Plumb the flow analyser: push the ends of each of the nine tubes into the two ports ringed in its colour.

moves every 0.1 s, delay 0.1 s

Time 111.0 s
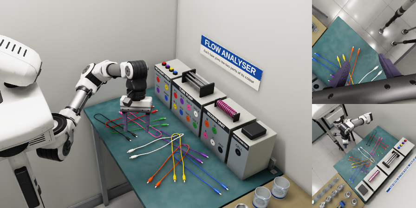C536 R481693473499595470400500502069e429677548

R514528558492470498500e450534518
R514527558492470498492e452533513
R514528558492469497500e453530508
R514528559493469496493e454531505
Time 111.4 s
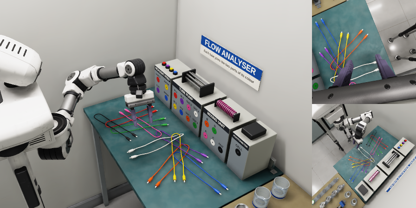C536 R487704497517591462409500459054e408691556

R513528560494469495500
R513528560494469494492
R513529560495468493500
R513529560495468492493
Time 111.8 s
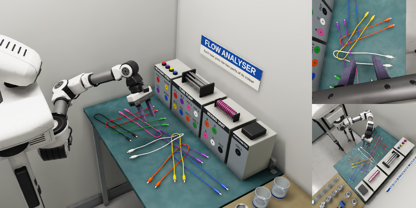C536 R493716522540585466435500424039e390704556

R513529560496468492500
R513530559497468492495
R511535552499468491500
R509539543500469491500
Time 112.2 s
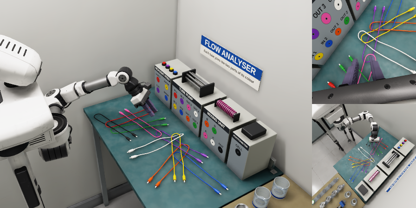C536 R498729547561578485476499403027e378715554

R505537526500473492500
R503531512500480494500
R501518502501489497500
R501507500501496499500
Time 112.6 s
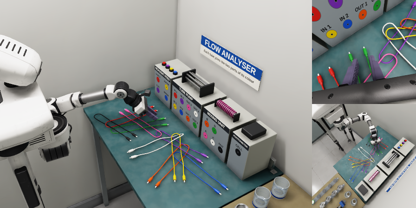C536 R499743557570571507510499401027e371725550

R500500500
hold
hold
hold
R513508499500498503500
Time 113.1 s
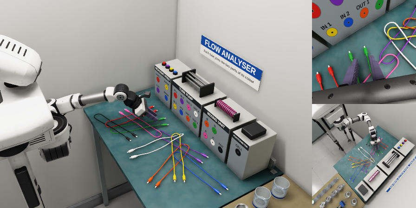C536 R499743557570571508512500401027e371726549

R526516499499495505500
R528521499499495505500
R521520500500496504500
R511516500500498502500
